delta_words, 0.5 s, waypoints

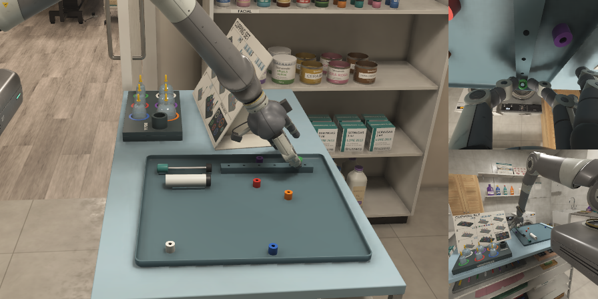R 199 659 1232, 57 82 6, -9 -1 100, 14, tips 0 -20 176, 30 102 173, 0 17 178, -30 102 173. Base. Camera 703, 1 46 89, 100 -3 0

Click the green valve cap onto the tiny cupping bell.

R left 47 up 14 near 3 cw 2 close 14t500505499i500500500m500493498r500500500 B500500500
